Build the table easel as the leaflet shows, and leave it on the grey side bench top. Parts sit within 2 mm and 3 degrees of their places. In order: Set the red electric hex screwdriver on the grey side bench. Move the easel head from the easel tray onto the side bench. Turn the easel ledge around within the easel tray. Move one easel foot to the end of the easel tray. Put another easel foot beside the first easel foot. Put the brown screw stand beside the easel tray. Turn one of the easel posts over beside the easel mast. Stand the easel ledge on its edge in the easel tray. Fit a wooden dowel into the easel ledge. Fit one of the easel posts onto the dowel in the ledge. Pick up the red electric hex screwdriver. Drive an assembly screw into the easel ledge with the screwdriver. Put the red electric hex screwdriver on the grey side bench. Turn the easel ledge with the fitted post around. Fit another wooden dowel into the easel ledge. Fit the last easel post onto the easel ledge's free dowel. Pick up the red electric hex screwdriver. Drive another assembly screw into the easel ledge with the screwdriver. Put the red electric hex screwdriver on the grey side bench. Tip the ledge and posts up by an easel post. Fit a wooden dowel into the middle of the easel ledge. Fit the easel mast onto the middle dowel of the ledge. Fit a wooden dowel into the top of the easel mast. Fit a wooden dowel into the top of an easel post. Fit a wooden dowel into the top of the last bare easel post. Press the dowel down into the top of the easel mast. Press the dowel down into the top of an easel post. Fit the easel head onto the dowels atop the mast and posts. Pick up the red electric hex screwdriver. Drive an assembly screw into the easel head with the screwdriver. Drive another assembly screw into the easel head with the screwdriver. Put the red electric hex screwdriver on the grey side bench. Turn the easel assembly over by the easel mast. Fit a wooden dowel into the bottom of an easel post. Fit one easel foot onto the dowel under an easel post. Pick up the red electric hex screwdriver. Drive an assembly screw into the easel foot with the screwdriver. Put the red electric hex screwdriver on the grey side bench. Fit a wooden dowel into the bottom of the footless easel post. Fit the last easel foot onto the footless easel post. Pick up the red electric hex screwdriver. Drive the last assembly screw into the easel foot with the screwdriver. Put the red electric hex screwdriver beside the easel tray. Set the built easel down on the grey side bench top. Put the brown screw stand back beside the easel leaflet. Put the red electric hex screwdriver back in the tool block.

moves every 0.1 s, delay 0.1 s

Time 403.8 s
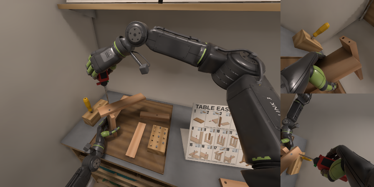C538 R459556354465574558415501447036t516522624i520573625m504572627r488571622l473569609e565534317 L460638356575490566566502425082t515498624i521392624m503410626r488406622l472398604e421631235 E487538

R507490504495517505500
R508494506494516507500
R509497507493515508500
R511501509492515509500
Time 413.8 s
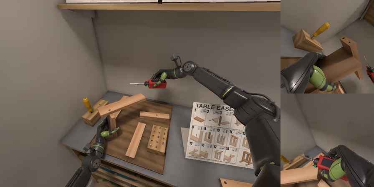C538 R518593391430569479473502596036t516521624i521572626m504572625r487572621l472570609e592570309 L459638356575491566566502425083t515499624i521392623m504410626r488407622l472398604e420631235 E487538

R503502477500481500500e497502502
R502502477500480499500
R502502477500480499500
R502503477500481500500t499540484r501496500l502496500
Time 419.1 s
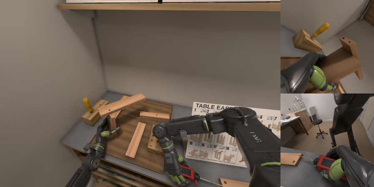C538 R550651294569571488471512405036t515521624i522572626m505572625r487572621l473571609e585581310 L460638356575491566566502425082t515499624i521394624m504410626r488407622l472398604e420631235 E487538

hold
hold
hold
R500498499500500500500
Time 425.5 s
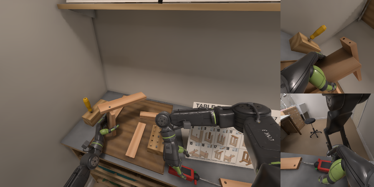C538 R546638299563576482453518413046t515505624i515589625m506543574r490540566l479539560e592574308 L460630356575492565566507425083t516499624i520392623m503410626r487407622l471398604e422632234 E487538

R488494516508516505500t500512500i500488500e507490498 L500485500511502514500
R487494516508517505500t500510500i500488500e508491497 L499489500512502515500t500445491i500527506r501507500
R488494516508517505500t500509500i500488500 L499489501512502514500r501505500
R488494516508516505500t500508500i500488500 L499488500511502514500
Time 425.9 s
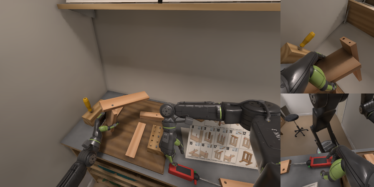C538 R540636307552582477432523431023t515520624i515573625m506543574r490540566l479539560e595570307 L460625357578498563560532427082t516499624i520394624m503410626r487407622l471398604e414628238 E487538

R488494516508516505500t500509500 L500488500511502515500
R488494515508517504500t500509500i500494500 L500488500511502515500
R489494515508517504500t501507499i501491498r500500499l500500499 L500489500511502514500
R488494516508516505500t503525490i505471488m500500498r500500497l500500498 L500489500512501514500t499445491i500526505l500508504
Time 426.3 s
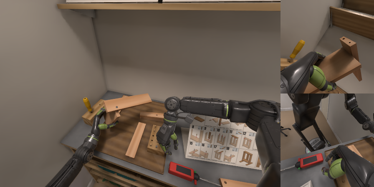C538 R535634314540588475415525453007t515531624i516562626m506543574r490540566l479539560e599569304 L460621357579506561547556432082t516499624i520394624m503410626r488407622l471398604e408624243 E487538

R489494516508516505500t501509497i501491497m500501500r500500499l500500499 L499489500511501514500
R489495516508517505500t502519492i503485492m500500498r500501498l500501498 L500489500511502514500
R489496516508517505500t499493502i498509503m500500501r500500501l500500501 L500488500511502514500
R490498516509516505500t499492503i498512504r500500502 L500489499511502514500
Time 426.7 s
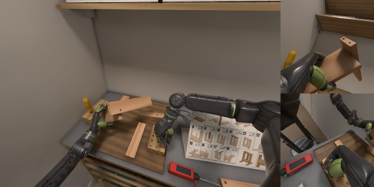C538 R529632322527594477405522479000t516540621i517550622m506544573r490540564l478539558e602568302 L460617358578514561531576443081t515499624i520395624m503410626r488407622l471398604e403620247 E487538

R490498516509516505500 L500489499511502514500i500524504r500507501l500509504
R490498517508516505500m500500501e505497496 L499489500511502514500
R490499517508516505500e504497497 L500488500511502514500r500509500
R491501518508517505500 L500489500511501514500r500508500l500507503
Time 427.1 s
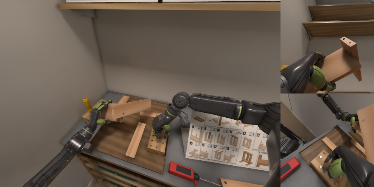C538 R525632330515597484402516506005t515532624i516561626m506544574r490540566l478539560e604567300 L460614358576521562510590457080t514498624i520397625m503410626r487406622l472398604e399615251 E487538

R492501518508517505500 L500490499510501514500
R492501518508516505500 L500488499510502513500
R492502517508515504500 L500488499511502513500
R493503515507514504500 L500489500511502514500
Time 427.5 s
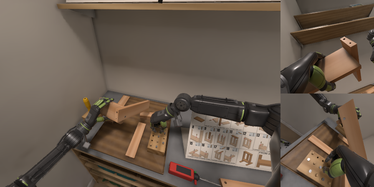C538 R521633339505600492405507532005t515532624i515562626m506544575r490540566l478539560e605568299 L460610358572527564489595472080t514498624i520397625m503409625r487406622l472398603e395610254 E487538

R494502513506512504500 L500489500511502514500
R497501508505508502500 L500490499511502514500
R498500504503504501500 L500490499510501514500i500521504l499506503
L501490499510501514500
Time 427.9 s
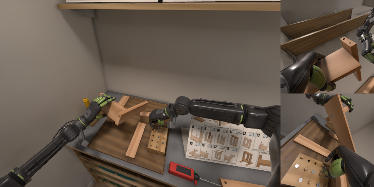C538 R518635344500600500411501546005t515532624i515562626m506544575r490540566l478539560e605569298 L460607359567532567466593489080t514498624i520397625m503409625r487406622l472398603e392604256 E487538

L501491499511502514500
L501492499511502514500
L500492499511502514500
L500492499511502514500
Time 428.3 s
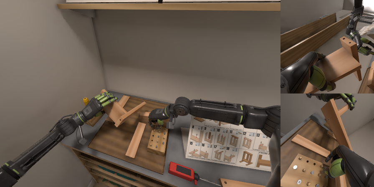C538 R518635345500600500412500547005t515532624i515562626m506544575r490540566l478539560e605570298 L460604359560535572446584505080t514498624i521396624m503409625r488406622l472397603e389599259 E487538

L501493499511501514500
L501493499511501514500t502446491
L501494499511502514500
L501494499510502514500
